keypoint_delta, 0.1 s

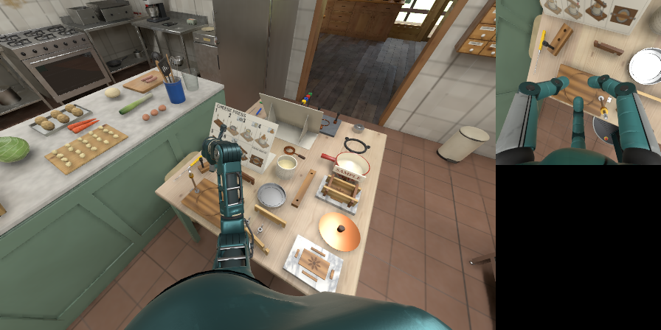R -125 554 515, -8 90 44, 68 37 -63, 36, tips 0 -26 153, 23 13 152, -23 13 153. Base. Head -26 49. Camera 1643, 0 75 66, 100 0 0

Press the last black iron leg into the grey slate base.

R500500500t500500500i500500500m500500500 B559501519 E501500
